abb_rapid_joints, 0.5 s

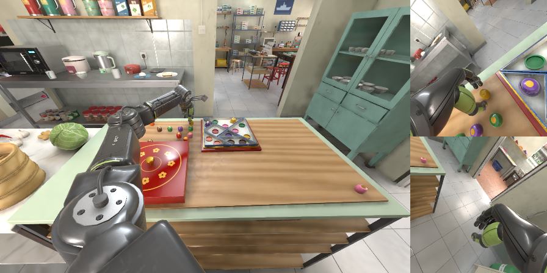R joints 103 105 -59 126 -88 96 -146, 289 -445 229, 0 0 -100, 97 -25 0, 15, tips 15 32 125, 21 62 125, 4 62 125, -12 62 122, -27 64 109. L joints 78 69 -73 58 61 -62 37, 536 652 48, 0 1 -100, -71 -70 0, 38, tips 15 -20 124, 24 -73 125, 7 -74 126, -10 -40 66, -22 -39 59. Torso joints 314. Base. Head 46 37. Camera 81 62 477, 56 57 -60, 71 -70 0
T_ROB_R: MoveAbsJ [102.8,105.4,-59.3,126.5,-88.3,96.5,-145.8], vmax, fine, tool0;
T_ROB_R: g_MoveTo 15.0;
T_ROB_R: Set_thumb [15.0,31.8,124.6];
T_ROB_R: Set_index [21.0,61.6,125.1];
T_ROB_R: Set_middle [4.0,62.0,125.1];
T_ROB_R: Set_ring [-12.5,62.2,121.9];
T_ROB_R: Set_little [-27.3,64.4,109.5];
T_ROB_L: MoveAbsJ [78.2,69.2,-73.1,58.1,61.4,-62.1,37.5], vmax, fine, tool0;
T_ROB_L: g_MoveTo 38.0;
T_ROB_L: Set_thumb [14.9,-20.1,124.2];
T_ROB_L: Set_index [24.0,-72.7,125.3];
T_ROB_L: Set_middle [6.7,-73.6,125.6];
T_ROB_L: Set_ring [-9.8,-39.9,65.8];
T_ROB_L: Set_little [-21.7,-38.5,59.3];
Set_torso [314.3];
Set_base [0.0,0.0,0.0];
Set_head [45.6,37.2];

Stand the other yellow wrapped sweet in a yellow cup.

T_ROB_R: g_MoveTo 14.7;
T_ROB_R: Set_index [21.0,62.3,125.3];
T_ROB_R: Set_middle [4.1,61.2,125.6];
T_ROB_R: Set_little [-27.3,64.3,109.5];
T_ROB_L: MoveAbsJ [75.9,68.8,-73.2,57.8,61.5,-59.8,38.7], vmax, fine, tool0;
T_ROB_L: g_MoveTo 23.0;
T_ROB_L: Set_thumb [15.0,-27.5,124.2];
T_ROB_L: Set_index [24.0,-65.9,125.3];
T_ROB_L: Set_middle [6.7,-65.9,125.6];
T_ROB_L: Set_ring [-9.9,-39.9,65.7];
T_ROB_L: Set_little [-21.5,-38.6,59.3];
Set_base [0.1,-0.1,0.0];
